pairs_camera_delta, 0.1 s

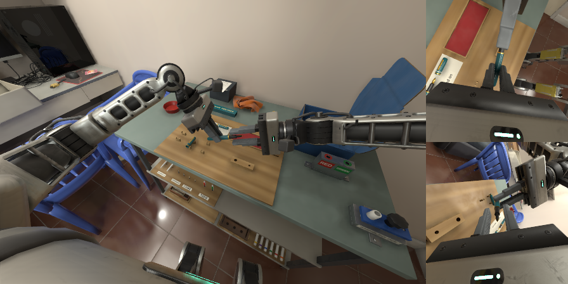R 68 -15 430, -91 6 41, -29 -81 -50, 28. L 14 -18 449, 55 66 51, -25 71 -66, 12. Base. Head 14 47. Camera 431, 0 -68 -73

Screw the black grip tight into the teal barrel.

R: position x=+24 y=-3 z=-11 rotation rx=+17.9 ry=-1.4 rz=-8.3 | L: position x=+0 y=+0 z=+0 grip=-12 | base forward=+0 left=+0 turn_left=+0.0 | head pan=+0.1 tilt=-0.1
